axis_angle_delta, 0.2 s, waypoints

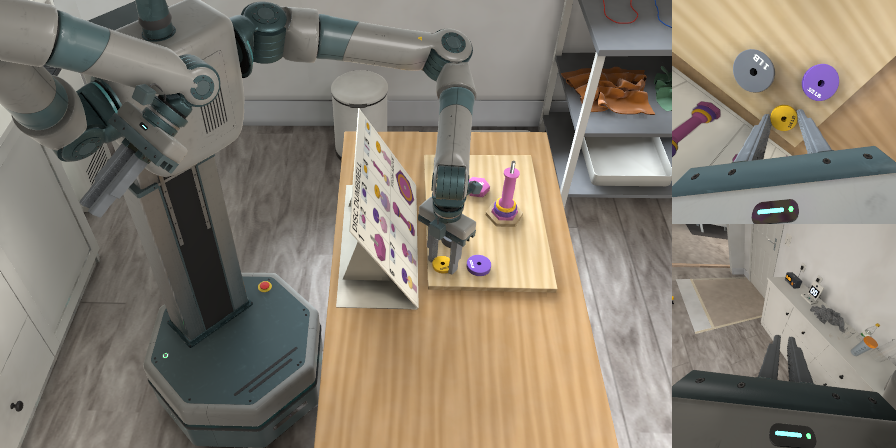R 359 -323 535, -3 -85 -52, -99 -6 16, 14. L 569 332 30, 0 0 -100, 100 8 0, 50. Base. Camera 1234 -529 1290, -54 44 -72, 67 74 -5

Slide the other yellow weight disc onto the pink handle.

right rotation: -0.69 0.39 0.61 0.1
left position: 0.0 0.0 0.0; rotation: -0.17 0.40 0.90 0.3; gripper: 3.9
base: 0.0 0.0 0.0
